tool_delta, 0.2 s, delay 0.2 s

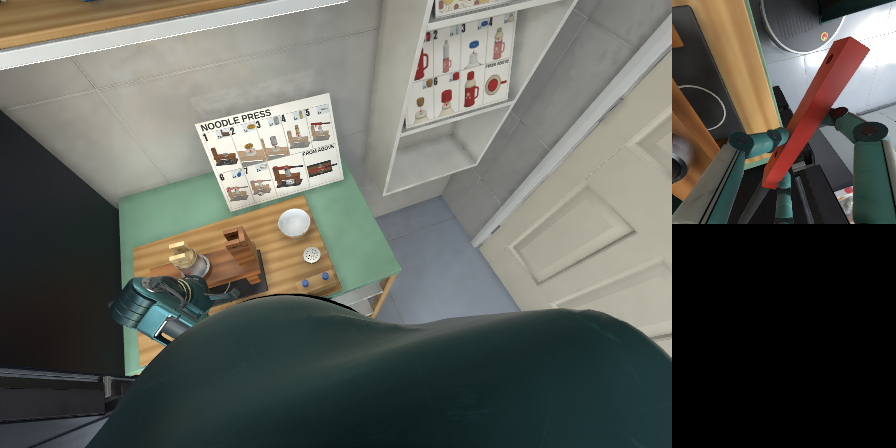R -318 730 145, -11 97 -22, -35 -25 -91, 65, tips 0 -2 150, 43 25 153, -62 36 153. Base. Camera 890, 0 87 50, 100 0 0

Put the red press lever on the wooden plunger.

R486464411517501471485t500514490i488494499m507496501 B500500500
